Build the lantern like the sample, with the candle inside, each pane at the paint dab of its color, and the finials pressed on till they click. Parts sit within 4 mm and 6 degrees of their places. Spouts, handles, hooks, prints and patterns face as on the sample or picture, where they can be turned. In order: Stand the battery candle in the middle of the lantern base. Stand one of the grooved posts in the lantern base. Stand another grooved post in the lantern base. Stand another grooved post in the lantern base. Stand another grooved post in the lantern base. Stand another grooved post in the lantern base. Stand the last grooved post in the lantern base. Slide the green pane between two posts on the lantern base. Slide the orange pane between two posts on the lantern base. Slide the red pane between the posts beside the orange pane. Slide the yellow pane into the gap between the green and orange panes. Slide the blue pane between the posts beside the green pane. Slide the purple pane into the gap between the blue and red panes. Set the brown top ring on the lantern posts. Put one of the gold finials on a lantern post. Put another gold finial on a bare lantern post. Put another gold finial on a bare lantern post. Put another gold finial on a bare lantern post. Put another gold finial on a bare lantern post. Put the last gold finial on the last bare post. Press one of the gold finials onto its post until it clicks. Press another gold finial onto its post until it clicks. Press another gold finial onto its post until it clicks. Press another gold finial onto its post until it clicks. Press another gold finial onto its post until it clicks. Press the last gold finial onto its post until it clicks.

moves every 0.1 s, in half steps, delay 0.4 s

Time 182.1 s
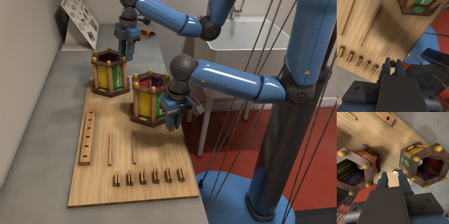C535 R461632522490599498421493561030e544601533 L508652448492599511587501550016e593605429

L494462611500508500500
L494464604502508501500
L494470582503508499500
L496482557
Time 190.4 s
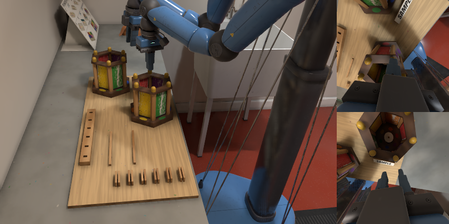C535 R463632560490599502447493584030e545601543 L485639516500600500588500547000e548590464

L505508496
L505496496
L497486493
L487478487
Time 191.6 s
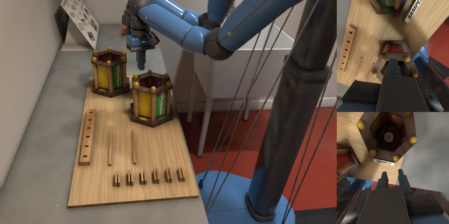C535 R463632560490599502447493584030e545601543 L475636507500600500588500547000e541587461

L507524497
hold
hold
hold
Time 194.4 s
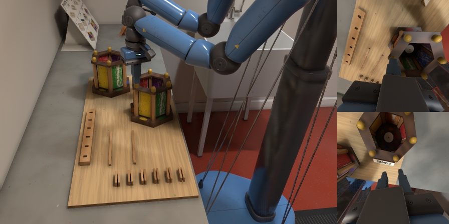C535 R463632560490599502447493584030e545601543 L476637487500600500588500547000e548595450

L535516487
L516526494
L506528499
L504524501
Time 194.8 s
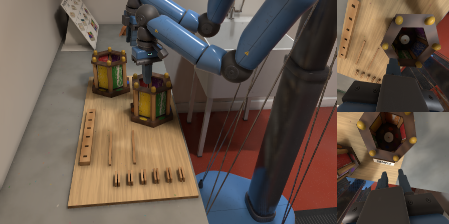C535 R463632560490599502447493584030e545601543 L488636483499600500588500547000e559600445

L506522499
hold
hold
hold
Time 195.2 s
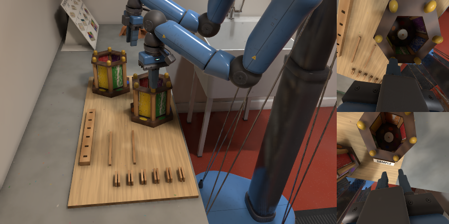C535 R463632560490599502447493584030e545601543 L490639482499600500588501547000e561601444

hold
R500500500500500500540 L505506496
R500500500500500500540 L507492497
R500500500500500500540 L508480495502500501500
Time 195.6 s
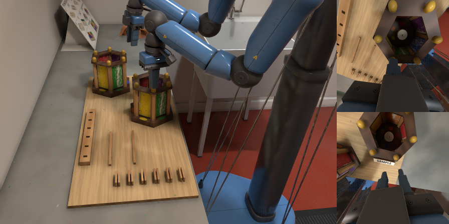C535 R463632560490599502447493584030e545601543 L491639482499600500588501547000e561601444

R502500501500500500540 L514474490502500504540
R504500501500500500536 L536480474503500507540
L559488457503500509540
L579492441504500512540
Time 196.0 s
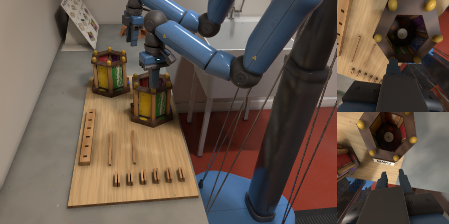C535 R463632560490599502447493584046e545601543 L491638481500600500588500547000e561601444

L591492433506500513540
L591492433506500513540
L580494440506500513540
L559496457503500509540
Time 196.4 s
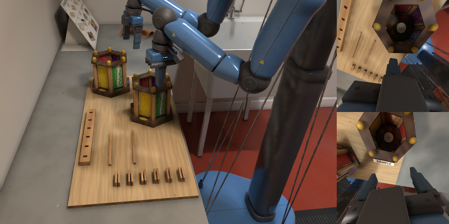C535 R463632560490599502447493584090e544601543 L500634474494600503588504547000e575605436

L535498475501500506539
L515500491
L506502499
hold
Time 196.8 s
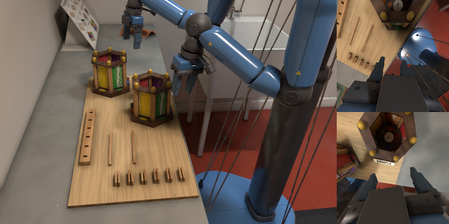C535 R463632560490599502447493584090e544601543 L518632460484598508588511547058e599604424

hold
hold
hold
hold
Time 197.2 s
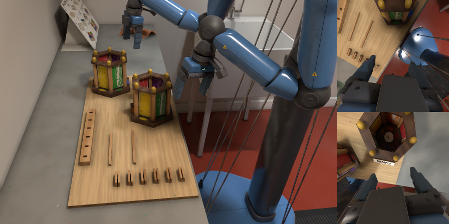C535 R463632560490599502447493584090e545601543 L521632457482598508587512547090e602604423

hold
hold
hold
hold
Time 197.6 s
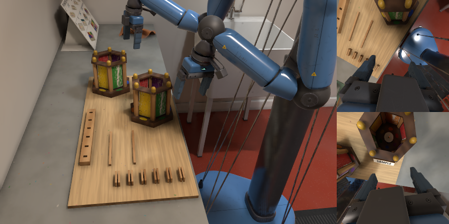C535 R463632560490599502447493584090e545601543 L521632457482598508587512547090e602604423

hold
hold
hold
hold
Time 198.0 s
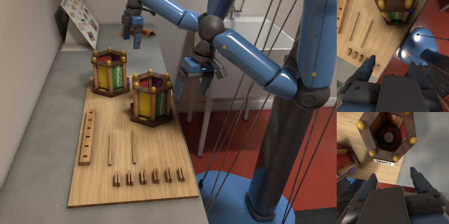C535 R463632560490599502447493584090e545601543 L521632457482598508587512547090e602604423

hold
hold
hold
hold
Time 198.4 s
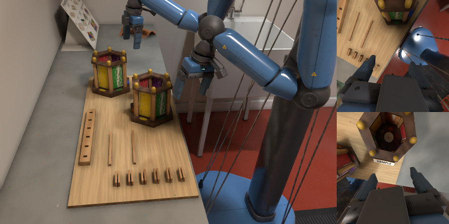C535 R463632560490599502447493584090e545601543 L521632457482598508587512547090e602604423

done
